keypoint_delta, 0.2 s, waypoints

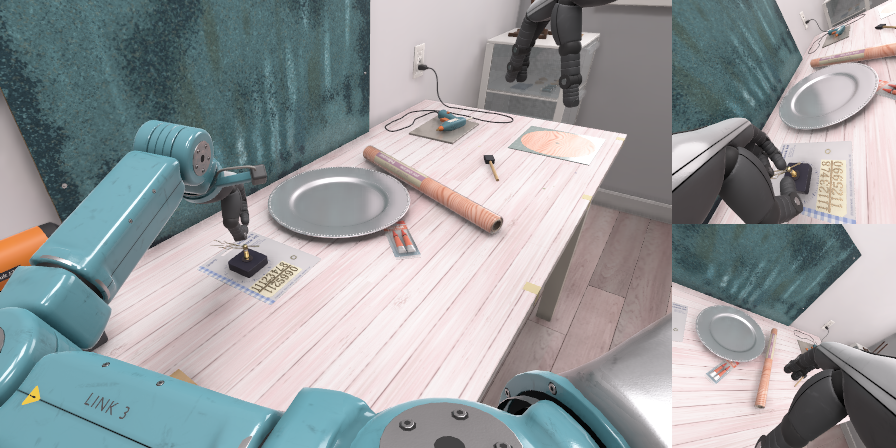R 253 151 545, 0 100 0, -19 0 98, 96, tips 15 -12 123, 21 106 124, 4 106 125. L -160 378 570, 16 99 5, 13 3 -99, 4, tips 17 -33 106, 18 -61 108, 6 -43 74. Camera 1254, -2 54 84, 100 3 0

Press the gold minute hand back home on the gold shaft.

R500500500 L512486470501500494500500503t500500500i500500500m500500500
